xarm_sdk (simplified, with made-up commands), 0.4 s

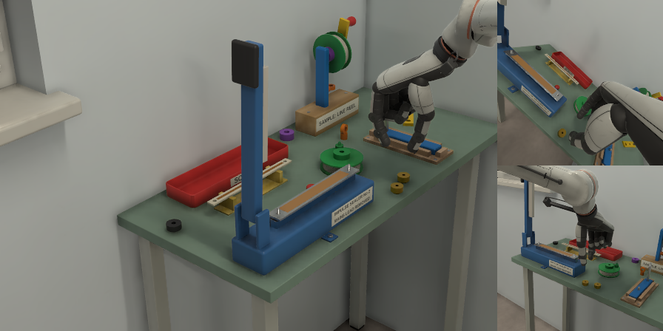R 405 -409 115, 0 0 -100, 99 -12 0, 19, tips 22 38 177, 21 95 179, 9 62 103, -14 57 94, -31 57 83. Camera 23 1018 831, 40 -79 -46, -90 -43 -4
arm.set_servo_cartesian([405.2, -408.8, 114.9, -179.7, -0.1, 83.1])
arm.set_gripper_position(118)
arm.move_thumb(21.8, 38.1, 176.7)
arm.move_index(21.4, 95.2, 178.6)
arm.move_middle(9.3, 61.5, 103.5)
arm.move_ring(-13.8, 57.0, 93.6)
arm.move_little(-30.8, 56.5, 83.3)

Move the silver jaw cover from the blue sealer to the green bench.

arm.set_servo_cartesian([405.2, -408.4, 116.1, -179.8, 0.3, 82.9])
arm.set_gripper_position(130)
arm.move_thumb(21.3, 35.2, 177.2)
arm.move_index(21.3, 98.9, 179.1)
arm.move_middle(8.4, 61.5, 108.2)
arm.move_ring(-13.9, 57.1, 93.8)
arm.move_little(-30.6, 55.6, 83.8)
